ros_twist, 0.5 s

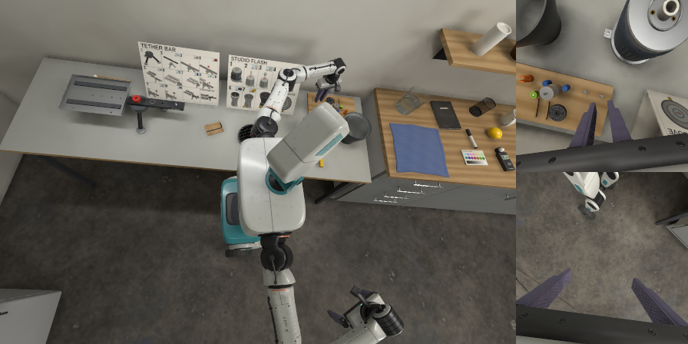R 329 -430 253, 0 0 -100, 90 43 0, 128. L 464 622 119, -1 0 -100, -97 -26 1, 24. Base. Camera -114 -231 1218, 14 34 -93, 99 -8 12

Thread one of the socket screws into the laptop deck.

right_twist: {linear: {x: 0.000, y: 0.000, z: 0.000}, angular: {x: 0.00, y: 0.00, z: 0.00}}
right_gripper: {position: 0.128}
left_twist: {linear: {x: 0.001, y: 0.001, z: -0.078}, angular: {x: 0.00, y: 0.00, z: 0.00}}
left_gripper: {position: 0.024}
cmd_vel: {linear: {x: 0.000, y: 0.000}, angular: {z: 0.000}}
